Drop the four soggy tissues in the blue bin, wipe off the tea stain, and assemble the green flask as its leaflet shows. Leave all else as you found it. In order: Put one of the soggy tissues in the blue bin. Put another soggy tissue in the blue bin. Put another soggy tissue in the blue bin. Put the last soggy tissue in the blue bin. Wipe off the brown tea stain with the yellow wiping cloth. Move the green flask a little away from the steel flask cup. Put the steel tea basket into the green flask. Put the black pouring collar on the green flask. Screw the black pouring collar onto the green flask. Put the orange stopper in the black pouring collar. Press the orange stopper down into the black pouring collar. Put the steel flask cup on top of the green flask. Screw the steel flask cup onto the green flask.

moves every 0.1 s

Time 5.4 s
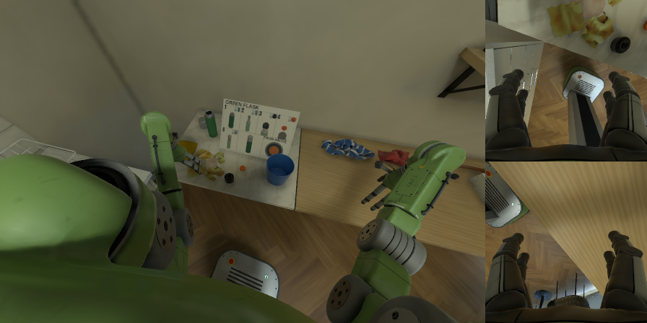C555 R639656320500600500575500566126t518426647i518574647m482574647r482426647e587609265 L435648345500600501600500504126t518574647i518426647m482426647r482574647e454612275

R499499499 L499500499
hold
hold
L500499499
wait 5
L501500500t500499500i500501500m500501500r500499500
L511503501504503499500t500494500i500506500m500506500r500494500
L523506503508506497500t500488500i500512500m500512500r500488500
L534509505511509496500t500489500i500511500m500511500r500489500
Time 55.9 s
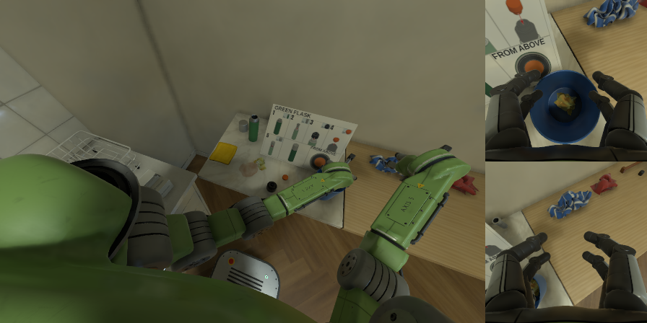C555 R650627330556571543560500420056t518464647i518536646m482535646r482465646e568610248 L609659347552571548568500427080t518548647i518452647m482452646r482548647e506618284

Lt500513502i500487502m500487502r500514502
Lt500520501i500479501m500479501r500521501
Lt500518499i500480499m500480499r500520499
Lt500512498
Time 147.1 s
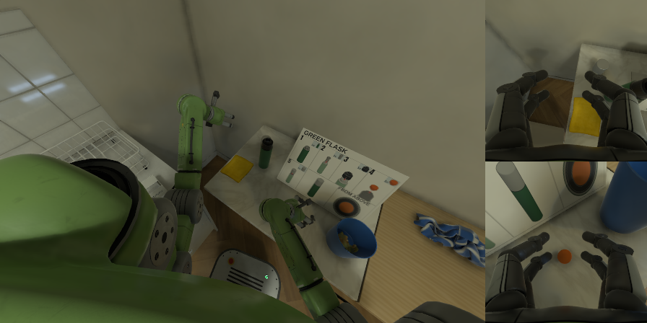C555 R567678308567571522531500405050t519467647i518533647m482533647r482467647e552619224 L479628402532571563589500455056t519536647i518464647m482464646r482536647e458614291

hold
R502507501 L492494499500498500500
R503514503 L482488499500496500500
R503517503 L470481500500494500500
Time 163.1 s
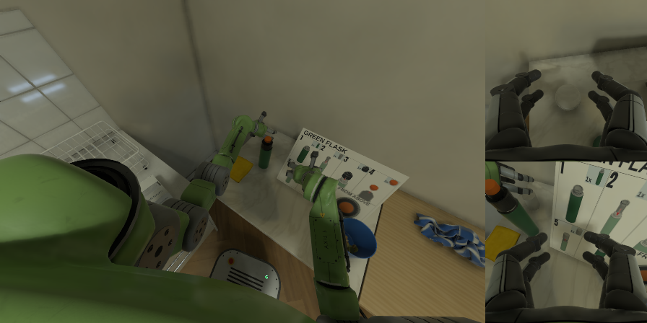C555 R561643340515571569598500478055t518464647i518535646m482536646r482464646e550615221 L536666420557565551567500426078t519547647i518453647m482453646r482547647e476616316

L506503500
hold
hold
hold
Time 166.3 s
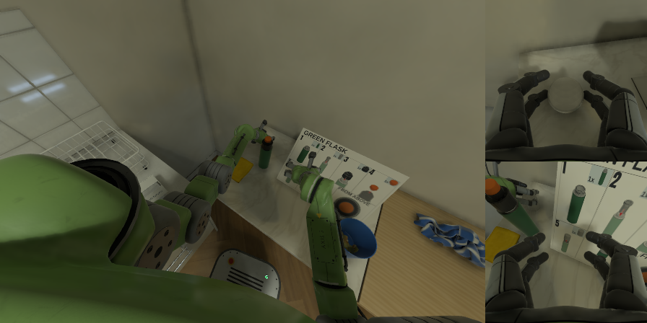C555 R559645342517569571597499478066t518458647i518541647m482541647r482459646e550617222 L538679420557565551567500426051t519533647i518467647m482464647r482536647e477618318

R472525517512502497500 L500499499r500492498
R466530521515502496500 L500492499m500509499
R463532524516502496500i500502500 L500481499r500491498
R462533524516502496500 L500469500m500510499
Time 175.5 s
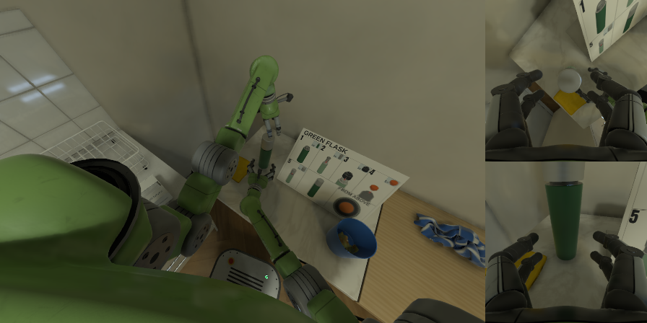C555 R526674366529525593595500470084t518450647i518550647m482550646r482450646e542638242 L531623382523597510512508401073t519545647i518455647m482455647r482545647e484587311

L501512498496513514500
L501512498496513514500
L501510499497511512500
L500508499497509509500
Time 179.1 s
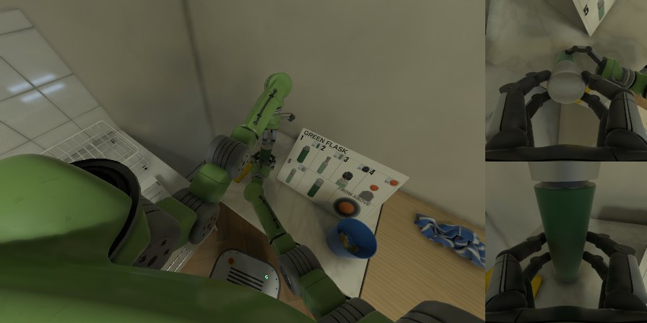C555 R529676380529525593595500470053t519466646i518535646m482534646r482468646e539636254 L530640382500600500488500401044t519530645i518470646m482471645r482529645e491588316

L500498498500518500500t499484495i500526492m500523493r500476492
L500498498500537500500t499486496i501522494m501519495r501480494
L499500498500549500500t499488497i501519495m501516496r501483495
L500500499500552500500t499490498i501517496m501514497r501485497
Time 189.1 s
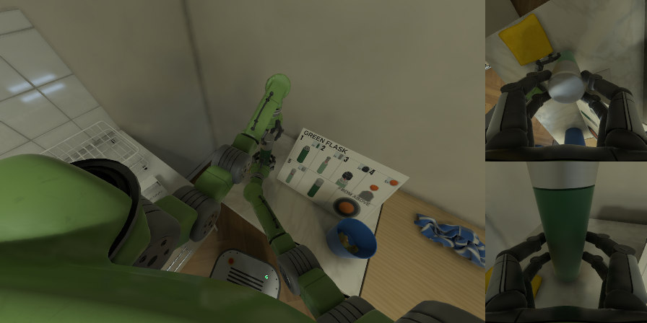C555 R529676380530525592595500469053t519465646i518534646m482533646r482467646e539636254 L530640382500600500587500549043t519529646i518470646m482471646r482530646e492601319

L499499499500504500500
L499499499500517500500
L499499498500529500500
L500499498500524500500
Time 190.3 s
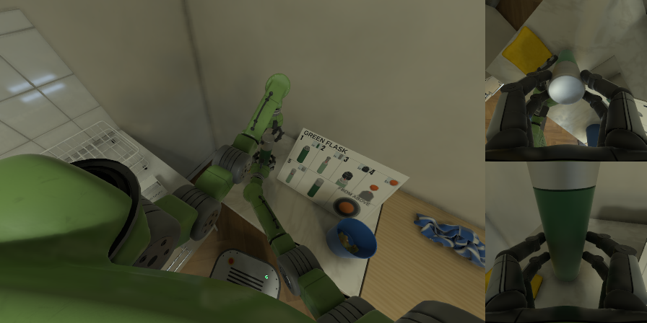C555 R529676380530525592595500469057t519463647i518536646m482535646r482464647e539636254 L530640382500600500597500522043t520529646i518470646m482468647r482534647e492602319

Rt500498500i500501500m500501500r500498500 Lt500502500i500498500m500498500r500502500
Rt500494500i500504500m500506500r500493500 Lt499506500i500494500m500495500r500505500
Rt500490500i500512500m500513500r500489500 Lt499514500i500486500m500489500r500510500
Rt500490500i500512501m500514500r500488500 Lt499513500i500486500m500489500r500511500
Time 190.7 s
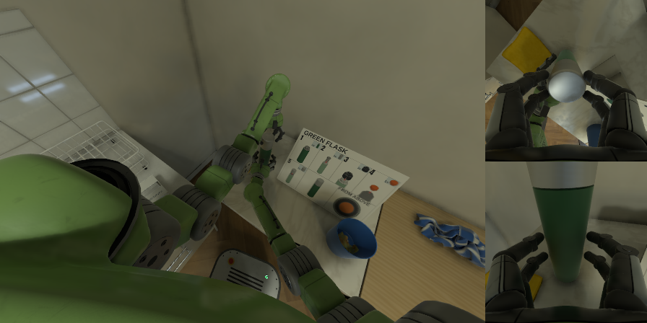C555 R529676380529525593595500470069t519457647i518541646m482541646r482458647e539636254 L530641382500600500598500522057t519537646i518463646m482462647r482539647e492602319

Rm500509500 Li500491500r500506500
Li500497500
hold
hold
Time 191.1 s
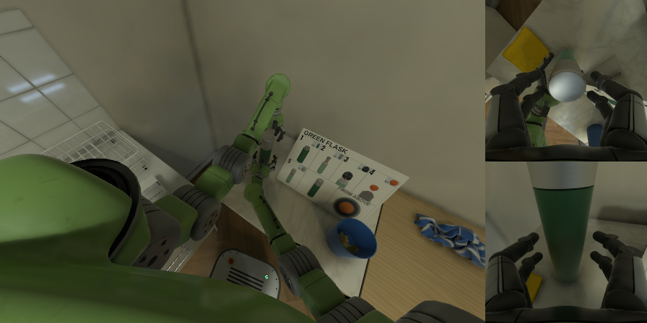C555 R529676380529525593595500470083t519451647i518550647m482549646r482450647e539636254 L530640382500600500598500521074t519545646i518455646m482455647r482545647e492602319

hold
L500497499
L500489499
L499479497501500500500
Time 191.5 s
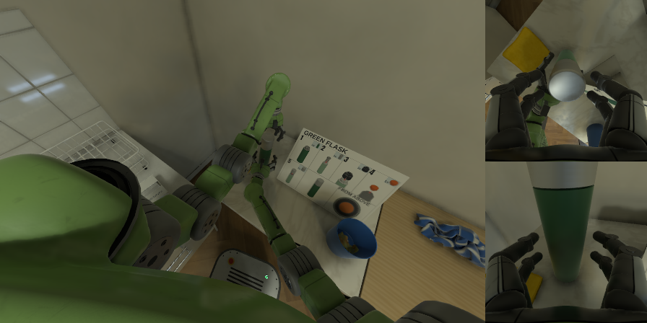C555 R529676380529525593595500470083t519451647i518550647m482549646r482450647e539636254 L530639382500600500598500522074t519545646i518455646m482455647r482545647e492601319

L499472491503500498500
R500499497 L499472482506500497500
R497498490 L499479471510500494500
R494497481 L499486462514500492500
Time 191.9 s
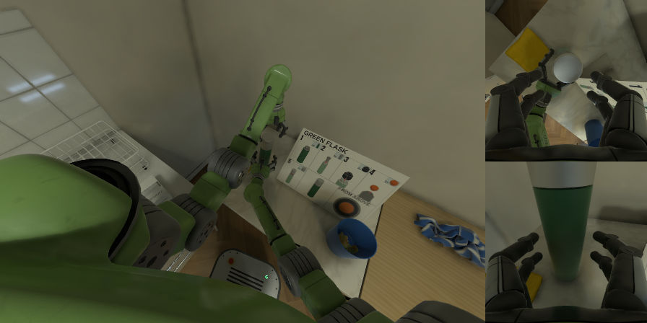C555 R529676379529525593595500470083t519451647i518550647m482549646r482450647e539636252 L530629376505599509597493521074t519545646i518455646m482455647r482545647e489600311

R493496475 L498490457515500491500
R493496473 L498491456515500491500
R495496473 L499492457515500491500
R500496473 L499493460514500492500
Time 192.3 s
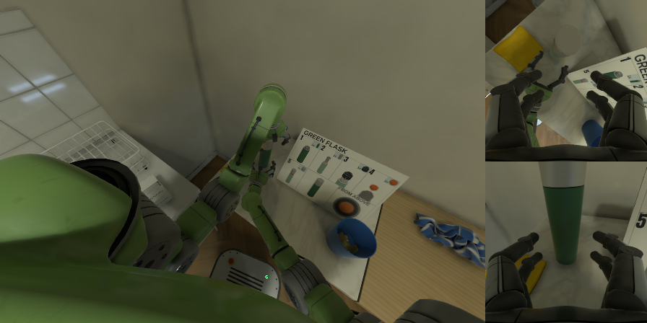C555 R526674369529525593596500471083t519451647i518550647m482550646r482450647e542638244 L530624360519593531595475518074t519545646i518455646m482455647r482545647e482616294

R510493470 L499494467511500493500
R518491467 L499496475508500495500
R525490465 L500498486504500498500
R528490466 L500499494
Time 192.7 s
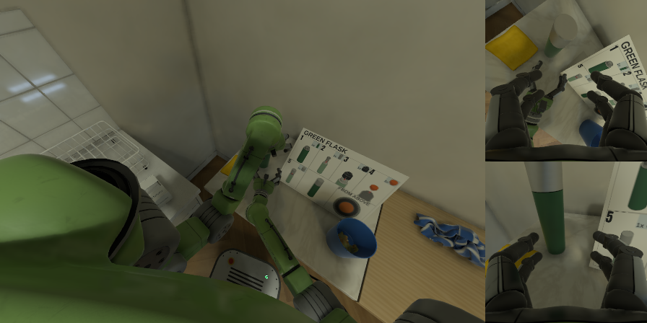C555 R533671356528525593596500471083t519451647i518550647m482550646r482450647e549638231 L529622350526587543593465514074t519545646i518455646m482455647r482545647e478624284

R530490467 L500500499500500500500
R528490468
R522491474
R516493481
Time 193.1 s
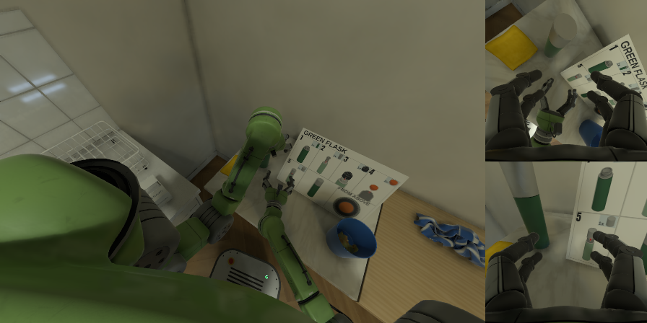C555 R543667343528525593596500471083t519451647i518550647m482550646r482450647e555635216 L529622350526587543593465514074t519545646i518455646m482455647r482545647e478624284

R509497490
R503499496
hold
hold
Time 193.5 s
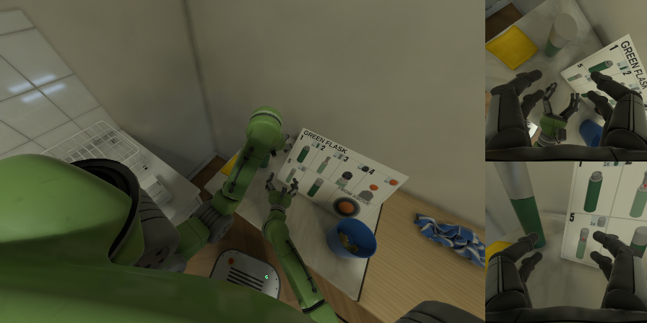C555 R546666340529525593596500470083t519451647i518550647m482550646r482450647e556635213 L529622350526587543593466514074t519545646i518455646m482455647r482545647e478624284

hold
hold
R499500499 L500500498
hold
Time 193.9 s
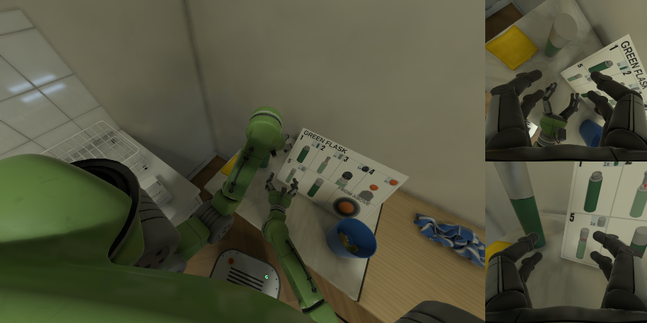C555 R546667341529525593595500470083t519451647i518550647m482550646r482450647e556635213 L529622350526587543593466514074t519545646i518455646m482455647r482545647e478624284

hold
hold
hold
hold
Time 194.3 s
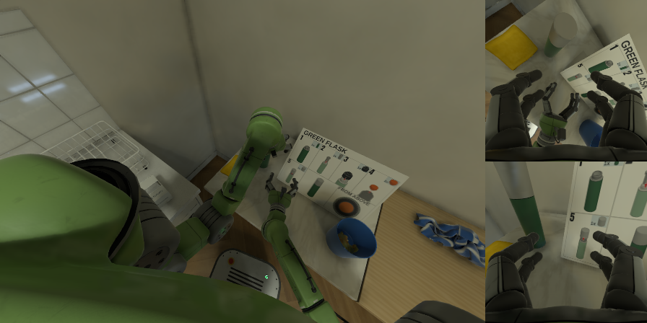C555 R546667341529525593595500470083t519451647i518550647m482550646r482450647e556635213 L529623350526587543593466514074t519545646i518455646m482455647r482545647e478624284

hold
hold
hold
hold
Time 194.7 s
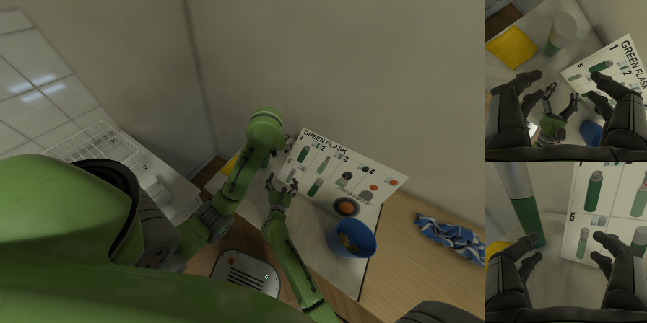C555 R546667341529525593595500470083t519451647i518550647m482550646r482450647e556635213 L529623350526587543593466514074t519545646i518455646m482455647r482545647e478624284

hold
hold
hold
hold
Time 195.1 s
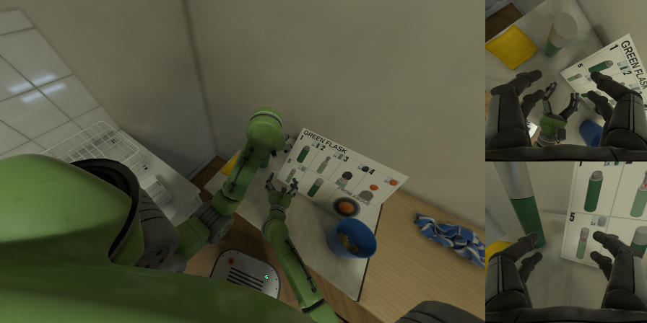C555 R546667341529525593595500470083t519451647i518550647m482550646r482450647e556635213 L529623350526587543593466514074t519545646i518455646m482455647r482545647e478624284

hold
hold
hold
hold
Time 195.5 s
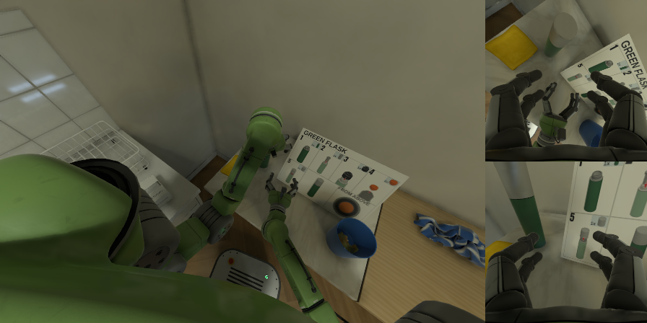C555 R546667341529525593595500470083t519451647i518550647m482550646r482450647e556635213 L529623350526587543593466514074t519545646i518455646m482455647r482545647e478624284

done
